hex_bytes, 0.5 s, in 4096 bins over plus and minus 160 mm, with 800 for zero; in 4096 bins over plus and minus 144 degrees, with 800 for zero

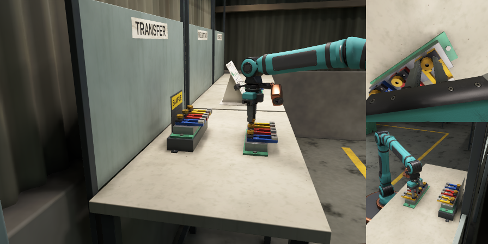R 298 329 1253, 0 100 -1, 58 0 81, 26. Base. Camera 406, 0 26 97, 100 2 0

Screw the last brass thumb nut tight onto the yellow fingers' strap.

8068098047FD8024F6A8E800800800
